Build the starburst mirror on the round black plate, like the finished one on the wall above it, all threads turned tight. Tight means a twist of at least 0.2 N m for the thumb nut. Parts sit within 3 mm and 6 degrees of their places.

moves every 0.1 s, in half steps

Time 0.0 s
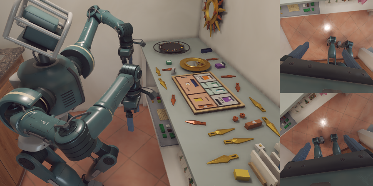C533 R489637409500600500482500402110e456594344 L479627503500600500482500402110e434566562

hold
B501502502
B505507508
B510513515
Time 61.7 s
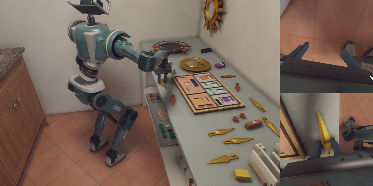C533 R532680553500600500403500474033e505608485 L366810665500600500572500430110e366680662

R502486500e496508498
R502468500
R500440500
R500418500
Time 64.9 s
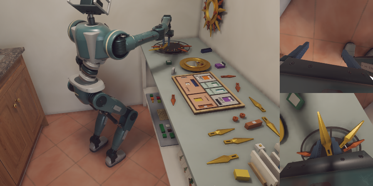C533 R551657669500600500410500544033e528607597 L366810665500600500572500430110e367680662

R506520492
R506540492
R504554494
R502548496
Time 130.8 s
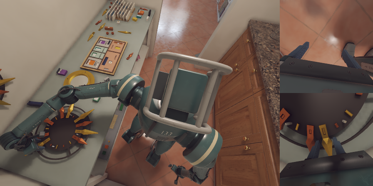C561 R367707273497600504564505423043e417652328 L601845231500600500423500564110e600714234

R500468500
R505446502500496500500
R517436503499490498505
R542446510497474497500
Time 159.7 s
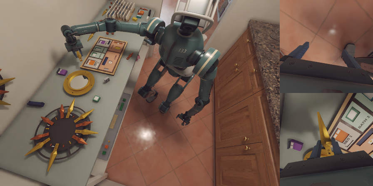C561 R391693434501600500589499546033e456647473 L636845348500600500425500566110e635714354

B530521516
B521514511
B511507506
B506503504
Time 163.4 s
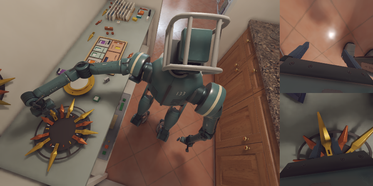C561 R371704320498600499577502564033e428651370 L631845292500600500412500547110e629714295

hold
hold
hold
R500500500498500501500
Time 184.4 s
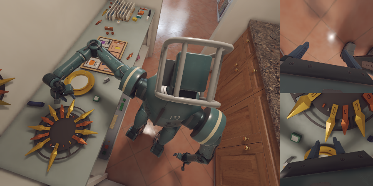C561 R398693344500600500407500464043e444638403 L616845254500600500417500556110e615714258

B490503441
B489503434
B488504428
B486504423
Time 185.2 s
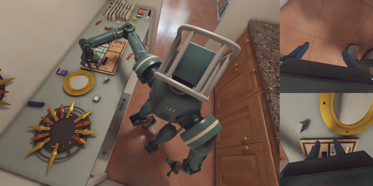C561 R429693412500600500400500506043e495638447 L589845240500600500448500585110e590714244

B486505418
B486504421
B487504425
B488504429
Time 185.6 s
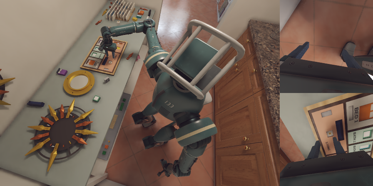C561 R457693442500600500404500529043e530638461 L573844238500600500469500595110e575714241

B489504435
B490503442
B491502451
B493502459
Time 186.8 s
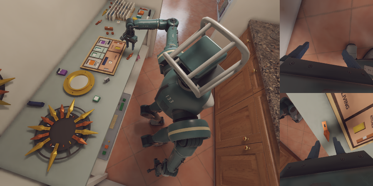C561 R493693466500600500414500551043e568638466 L556845239500600500492500600110e559714242

R501526502
R502548504
R502566504
R501578502
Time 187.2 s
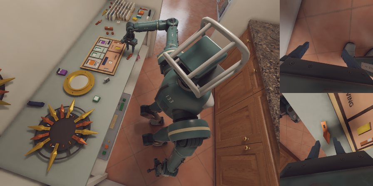C561 R493702466500600500414500551043e567638466 L556845239500600500492500600110e559714242

R500576500
R500558500
R500536500
R499516498
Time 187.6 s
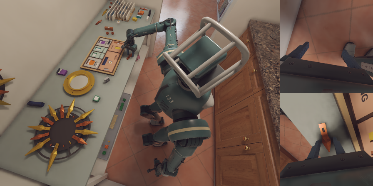C561 R493714466500600500414500551043e565638466 L556845239500600500492500600110e559714242

hold
hold
R500500500500500500476
hold
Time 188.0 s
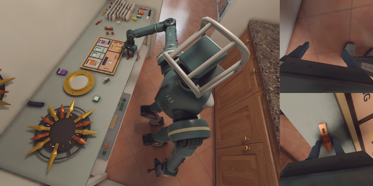C561 R493715466500600500414500551036e565638467 L556845239500600500492500600110e559714242

hold
hold
hold
hold
R500486500
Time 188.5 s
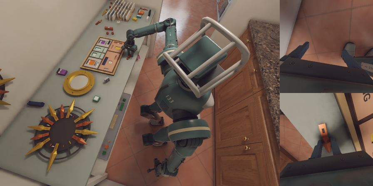C561 R493715466500600500414500551028e565638467 L556845239500600500492500600110e559714242

R500468500
R500442500
R498422501e517502499
R496414500500496500500
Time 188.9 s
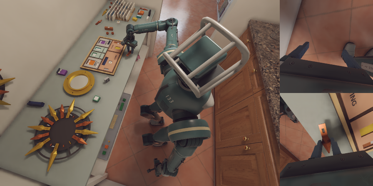C561 R493702466500600501414499551028e567638466 L556845239500600500492500600110e559714242

R488424497500488500500
R466450489500468500500
R444474481500448500500
R424490477500430500500
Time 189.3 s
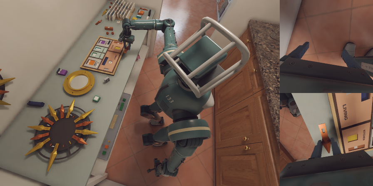C561 R484692464500600500403500525028e561640467 L556845239500600500492500600110e559714242

R416498474500420500500
R413500471502416499500
R410500470503414501500
R410500470501414502500
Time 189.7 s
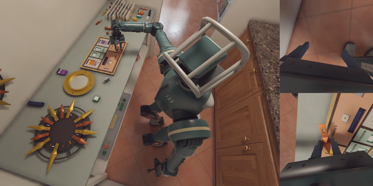C561 R466692458500600500406500465028e542646465 L556845239500600500492500600110e559714242

R411500472501414502500
R411500472501414502500e411512467
R410500470501414502500
R410498470501414502500
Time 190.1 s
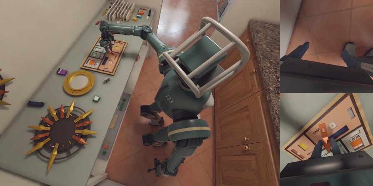C561 R447692452500600499444500417028e523649458 L557845239500600500492500600110e559714242

R413500471503414501500
R416500474503418501500
R421500476501424502500
R439498481501442502500
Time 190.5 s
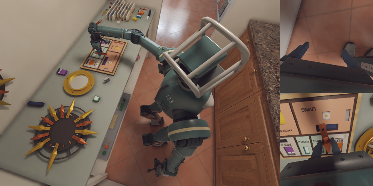C561 R430692446501600500498500400028e505649446 L556845239500600500492500600110e559714242

R460500489501462502500
R483500497501482502500
hold
R500500500500500500500
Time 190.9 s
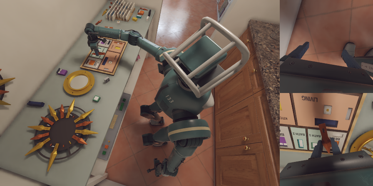C561 R427692445500600500510500400028e501648442 L556845239500600500492500600110e559714242

R500500500
hold
hold
B501500505
B502499514
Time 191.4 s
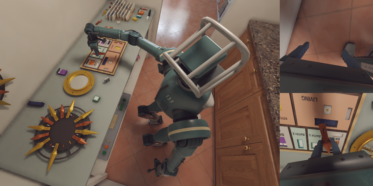C561 R426692445500600500510500400028e500648441 L557844239500600500492500600110e559714242

B504499524
B506498534
B508498544
B509498553
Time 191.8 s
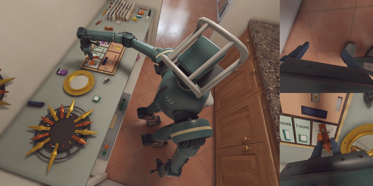C561 R414692431500600500519500402028e488648434 L563845238500600500483500599110e565714242

B510498560
B511497566
B512497572
B513497577
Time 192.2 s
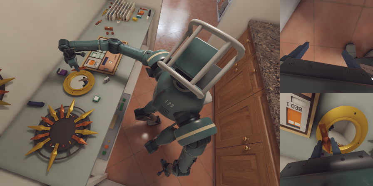C561 R394692399500600500537500407028e466648417 L577844238500600500465500594110e578714242

B514497581
B515497583
B515497584
B514497584
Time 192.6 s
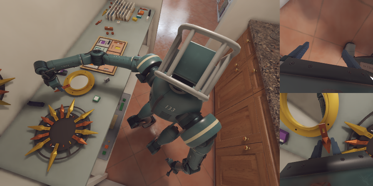C561 R377692355500600500558500419028e443648388 L593844242500600500443500582110e594714246

B513497582
B513497579
B513497575
B512497570
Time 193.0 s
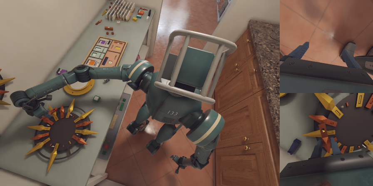C561 R372692309500600500575500434028e428648357 L608845250500600500426500567110e608714253

B511497563
B509497556
B508498547
B507498539
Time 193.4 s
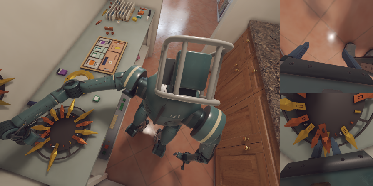C561 R374692276500600500585500448028e422648333 L617845257500600500416500554110e616715261

B505499529
B503499519
B501500509
hold
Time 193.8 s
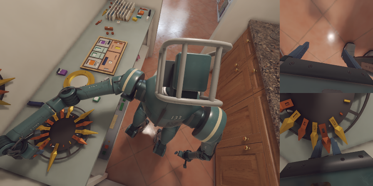C561 R377692264500600500589500453028e421648324 L621845260500600500412500548110e619715264

hold
hold
hold
R500508500500498500500
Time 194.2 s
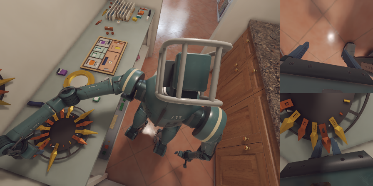C561 R377692264500600500589500453028e421648324 L621845260500600500412500548110e619715264

R500520500
R501540497502496499500
R501554497
R502550499
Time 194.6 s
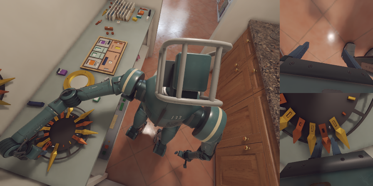C561 R377701264501600501590500455028e421651323 L621845260500600500412500548110e619714264

R500534500
R500516500
hold
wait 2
R500500500
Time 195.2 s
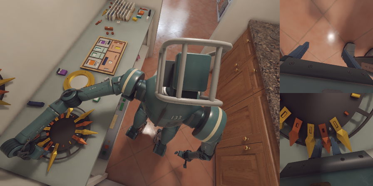C561 R377704264500600501590500455028e421653324 L621845260500600500412500548110e619714264

R500502500
R500506500
R500510500501500502500
R500512500
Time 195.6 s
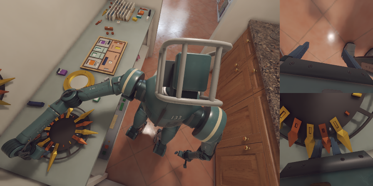C561 R377706264500600501589501455028e421654324 L621845260500600500412500548110e619714264

R501508502500500500510
hold
R500500500
hold
hold
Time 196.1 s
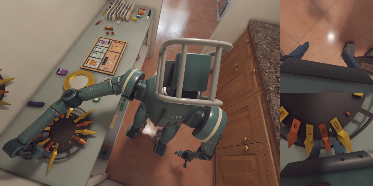C561 R377707264500600501589500455038e421654324 L621845260500600500412500548110e619714264

hold
R500488500
R498472501
R498448505
R498434514498500501505
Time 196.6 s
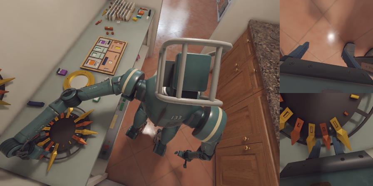C561 R377701264500600501589500455038e421652324 L621845260500600500412500548110e619714264

R490442537496500502500
R483464565495500502500
R474484590491500504500
R472496604489502505500
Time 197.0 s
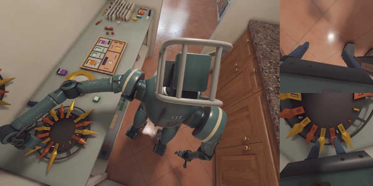C561 R374692276498600497589501455043e418649338 L621845260500600500412500548110e619715264

R471500611489502505500
R471500611489502505500
R469500612489502505500
R469500612489502505500
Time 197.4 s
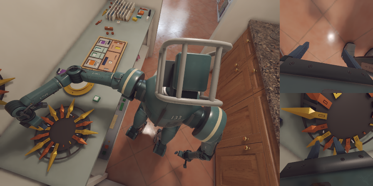C561 R368692300493599489589501454043e420648362 L621845260500600500412500548110e619715264

R471500611490500507500
R471500611490500507500
R469500612489502505500
R469500612489502505500
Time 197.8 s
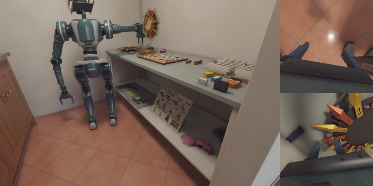C526 R504549745495598521404501471043e497500659 L275702609500600500596500527110e279572607

R601500442511502504500
R602500440511502504500
R601498442511502504500e507492453
R601498442512502502500
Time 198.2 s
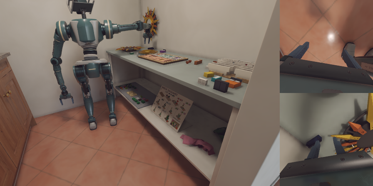C526 R525549733492595529404500472043e500496648 L276702609500600500596500527110e279571607

R596500444512502502500
R588500448509502504500
R566500461507500503500
R543500476
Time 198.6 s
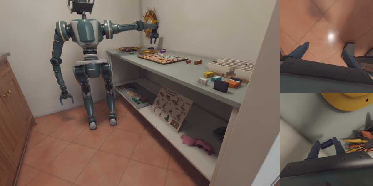C526 R543549722490592537404500473043e500496645 L275702609500600500596500527110e279571607

R521500489503500499500
hold
hold
hold
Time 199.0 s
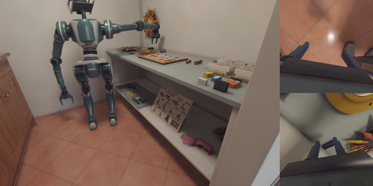C526 R546549720490592538404501473043e500497645 L275702609500600500596500527110e279571607

hold
B497499500
B493498500
B487497500
B482496500
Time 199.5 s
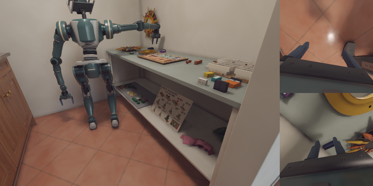C526 R547549718490592538404501473043e502497642 L277702607500600500596500527110e280571605

B476494500
B471493500
B467491500
B462490499
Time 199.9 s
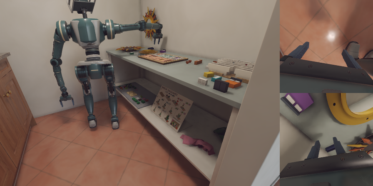C526 R553549708490592538404501473043e507497632 L283702596500600500596500527110e286571594

B457489499
B453488500
B449487500
B445486500
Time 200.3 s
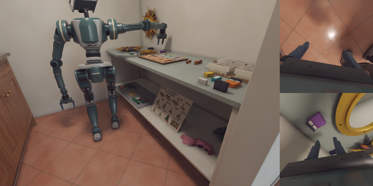C526 R563549690490592538404501473043e517497615 L293702579500600500596500527110e296571577

B442486500
B438485500
B435484499
B433483499
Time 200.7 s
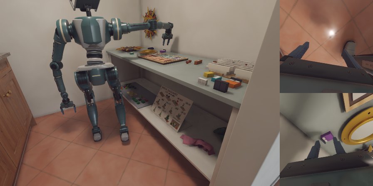C526 R576549667490592538404501474043e530497591 L306702556500600500596500527110e309571554

B431482499
B429482500
B427481500
B426481500
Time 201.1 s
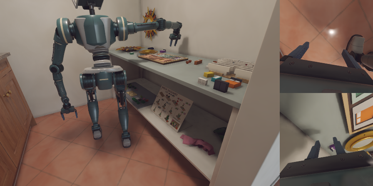C526 R591549640490592538404501474043e546497565 L321702530500600500596500527110e324572528

B425481499
B425482499
B425481500
B426481500
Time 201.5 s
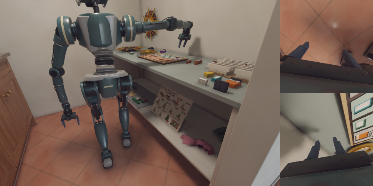C526 R608549611490592538403501474043e562497536 L337702501500600500596500527110e340572500

B427481500
B428482499
B429482500
B431483500
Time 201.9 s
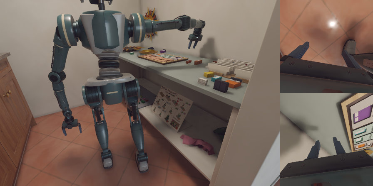C526 R623549584490592538403501474043e577497509 L352702474500600500596500526110e355572472

B434483500
B437484499
B439485499
B442486500
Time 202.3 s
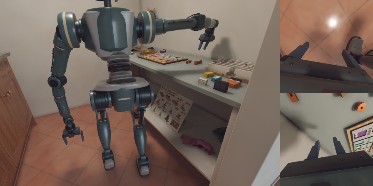C526 R637549559490592538403501474043e591497484 L366702450500600500596500526110e369572448

B446486500
B451487500
B455488499
B459490500
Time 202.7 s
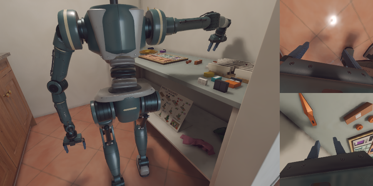C526 R648549540490592538403501474043e602497465 L377702431500600500596500526110e380572429

B463491500
B468492500
B473493499
B479495500
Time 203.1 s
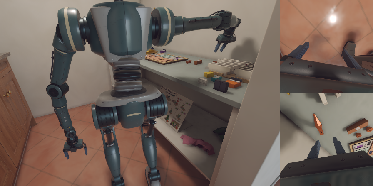C526 R655549527490592538403501474043e609497452 L384702418500600500597500526110e387572417

B484496500
B489497500
B494498500
hold
